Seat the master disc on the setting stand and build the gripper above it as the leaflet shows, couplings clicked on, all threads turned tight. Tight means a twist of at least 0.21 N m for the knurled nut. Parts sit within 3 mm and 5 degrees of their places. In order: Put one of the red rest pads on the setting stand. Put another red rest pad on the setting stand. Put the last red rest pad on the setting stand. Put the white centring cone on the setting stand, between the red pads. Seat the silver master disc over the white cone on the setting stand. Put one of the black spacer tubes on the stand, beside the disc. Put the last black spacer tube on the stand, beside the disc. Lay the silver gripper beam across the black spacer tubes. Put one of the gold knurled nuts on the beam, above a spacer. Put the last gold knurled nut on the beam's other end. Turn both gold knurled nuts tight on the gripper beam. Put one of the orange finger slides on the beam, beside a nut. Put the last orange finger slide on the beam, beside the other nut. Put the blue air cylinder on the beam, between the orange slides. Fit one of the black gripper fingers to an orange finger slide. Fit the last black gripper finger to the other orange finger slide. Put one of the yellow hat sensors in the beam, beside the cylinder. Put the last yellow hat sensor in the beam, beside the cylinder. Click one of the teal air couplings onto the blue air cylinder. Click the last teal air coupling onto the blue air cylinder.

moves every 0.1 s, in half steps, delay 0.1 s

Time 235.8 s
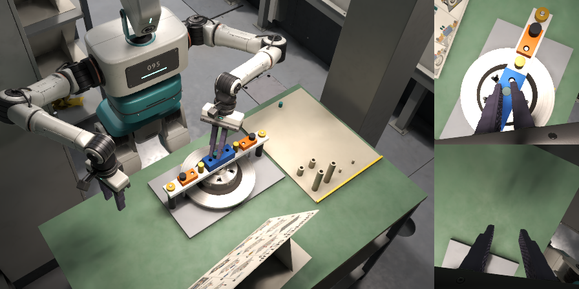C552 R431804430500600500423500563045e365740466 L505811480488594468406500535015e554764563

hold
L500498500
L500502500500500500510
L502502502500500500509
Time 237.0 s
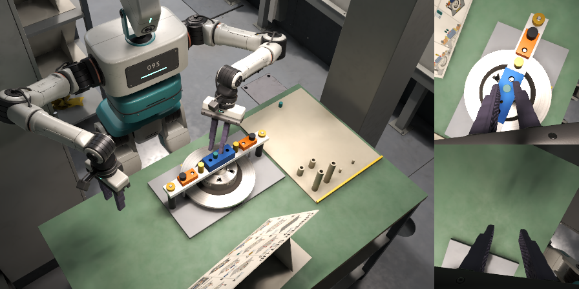C552 R431804430500600500423500563045e365739466 L506804482488594468407500536024e554761563

L537514575500508500504
L546526588500508500500
L548530592502508500500e530522601
L548532592502508500500e523520607
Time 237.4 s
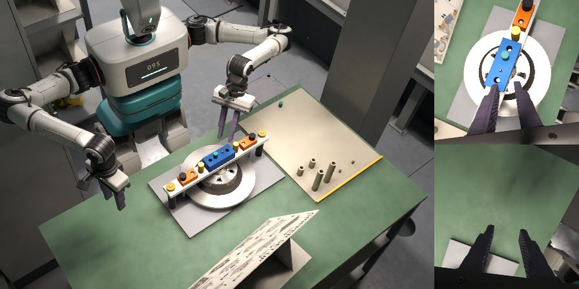C552 R431804430500600500423500563045e365739466 L515807498486594468409501541028e561765578

L548532592502508500500
L550532590502508500500
L552532590502508500500
L554532588502508500500
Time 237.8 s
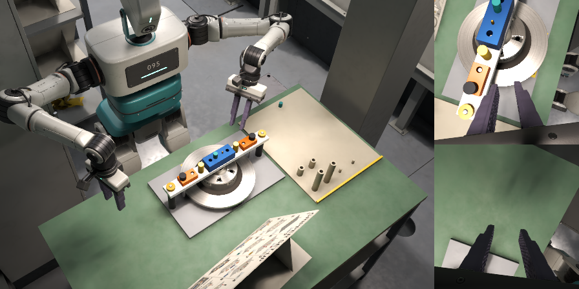C552 R431804430500600500423500563045e365739466 L526814518484594469411501546028e564770603

L554532586502510500500
L558532584502510500500
L560532584502508500500
L562530583502508500500
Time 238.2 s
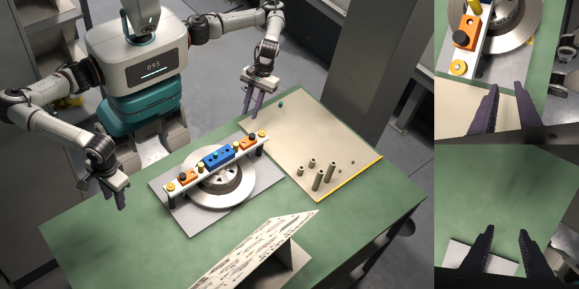C552 R431804430500600500423500563045e365739466 L539821536482594470415500552028e560774627

L563530581502508500500
L565532577502508500500
L567532577502508500500
L569532577502508500500e468498543
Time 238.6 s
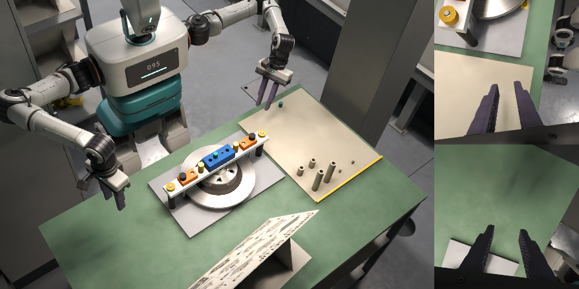C552 R431804430500600500423500563045e365739466 L553828554480594472418500557028e550773645

L569532577502508498500e471500535
L567532575500508498500e477502527
L563534569500508498500
L548538552502508498500
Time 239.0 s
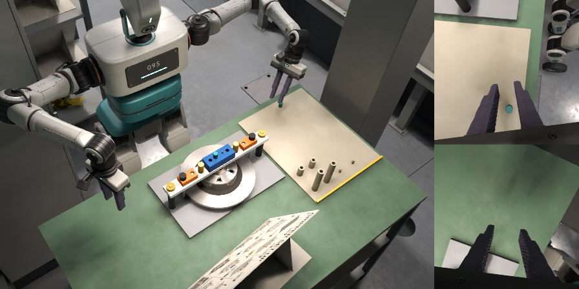C552 R431804430500600500423500563045e365739466 L568835570478594472422500562028e544773653

L529536533
L513522515502502500500
hold
hold
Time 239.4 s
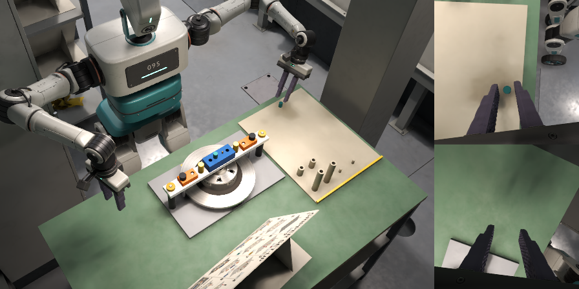C552 R431804430500600500423500563045e365739466 L573841577477594474424500565028e543773654

hold
L500522498
L500542498
L500542500
